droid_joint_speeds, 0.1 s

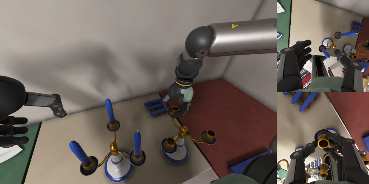R joints 146 55 -135 130 -75 25 -79, 406 -299 209, 0 1 -100, -57 -82 0, 29, tips 0 -22 145, 23 17 147, 0 24 147, -23 7 147. L joints 156 43 -95 137 -73 43 -70, 351 120 402, 32 -13 -94, 9 -98 17, 64, tips 0 42 145, 23 -40 147, 0 -40 147, -23 -40 147. Torso joints 686. Base. Camera 133 -29 621, 71 -25 -66, -34 -94 0

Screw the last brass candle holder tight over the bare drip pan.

[0.00, -0.10, 0.00, -0.09, 0.01, 0.05, 2.14, 0.93, 0.000, 0.090, -0.040, 0.000, -0.050, -0.020, 0.000, -0.048, -0.015, 0.000, -0.054, -0.020, 0.01, 0.01, 0.00, -0.01, -0.01, 0.01, -0.02, 0.49, 0.000, 0.000, 0.000, 0.000, 0.000, 0.000, 0.000, 0.000, 0.000, 0.000, 0.000, 0.000, -0.005, 0.000, 0.000, 0.00]
